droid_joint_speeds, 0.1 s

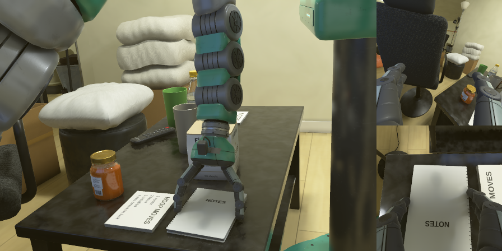R joints -73 27 24 25 -42 -8 71, 358 289 22, 8 47 -88, 99 -10 4, 115, tips 0 -67 147, 12 61 149, -12 69 146. L joints 56 32 -1 9 76 33 -36, 686 522 294, 61 -79 -7, -78 -61 15, 126, tips 0 75 145, 12 -74 147, -12 -74 147. Camera 206 982 418, 24 -93 -29, -97 -22 -9

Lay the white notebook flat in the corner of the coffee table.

[-0.08, -0.09, 0.18, 0.03, 0.23, 0.06, -0.50, 0.21, 0.000, 0.000, 0.000, 0.000, 0.000, 0.000, 0.000, -0.012, 0.006, 0.00, 0.00, 0.00, 0.00, 0.00, 0.00, 0.00, 0.00, 0.000, 0.000, 0.000, 0.000, 0.000, 0.000, 0.000, 0.000, 0.000]
